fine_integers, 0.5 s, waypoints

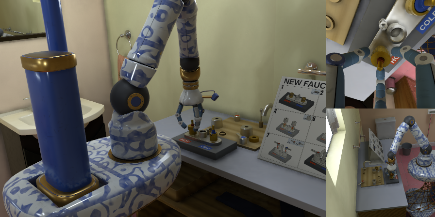R 409 82 79, 1 0 -100, -100 -3 -1, 45, tips 0 -30 147, 27 15 147, -27 15 147. Base. Camera -497 -747 539, 64 70 -30, 72 -69 -7
40864,8197,7918,-22546,21833,-62,4523,0,-3041,14669,2664,1522,14654,-2666,1530,14660,0,0,0

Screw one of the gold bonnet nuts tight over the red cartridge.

40864,8201,7918,-22516,21861,-60,1660,0,-202,13595,-505,-324,13083,541,-265,13096,-5,6,1
